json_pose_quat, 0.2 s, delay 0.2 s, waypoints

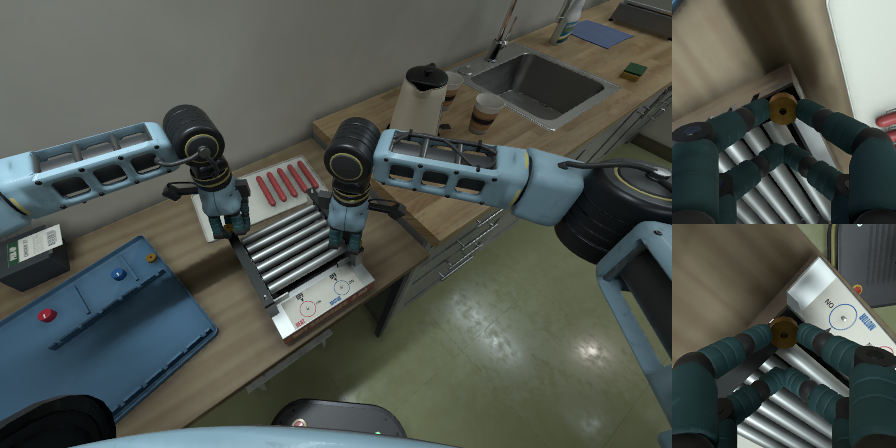R 440 10 861, 0 0 -100, -99 14 0, 14, tips 19 -15 130, 19 16 131, -19 5 127, -19 -5 127. L 455 236 861, 0 0 -100, 98 19 0, 14, tips 19 14 130, 19 -16 131, -19 -5 127, -19 5 127. Base. Camera 127 7 1346, 58 5 -81, 8 -100 0
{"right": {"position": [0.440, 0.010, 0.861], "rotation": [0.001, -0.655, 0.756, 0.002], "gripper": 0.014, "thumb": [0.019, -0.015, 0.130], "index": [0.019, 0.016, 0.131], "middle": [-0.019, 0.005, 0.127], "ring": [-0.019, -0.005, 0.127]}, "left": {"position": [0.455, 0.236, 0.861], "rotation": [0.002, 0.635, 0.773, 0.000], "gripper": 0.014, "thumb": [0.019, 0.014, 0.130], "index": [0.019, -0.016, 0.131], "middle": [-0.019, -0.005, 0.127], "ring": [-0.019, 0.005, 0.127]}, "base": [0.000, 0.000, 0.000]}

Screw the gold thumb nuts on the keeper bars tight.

{"right": {"position": [0.455, -0.001, 0.861], "rotation": [0.002, -0.222, 0.975, 0.001], "gripper": 0.001, "thumb": [0.019, 0.003, 0.122], "index": [0.019, -0.015, 0.114], "middle": [-0.019, -0.014, 0.116], "ring": [-0.019, 0.014, 0.116]}, "left": {"position": [0.450, 0.236, 0.861], "rotation": [0.002, 0.730, 0.684, -0.001], "gripper": 0.000, "thumb": [0.019, -0.005, 0.120], "index": [0.019, 0.016, 0.113], "middle": [-0.019, 0.015, 0.115], "ring": [-0.019, -0.013, 0.116]}}
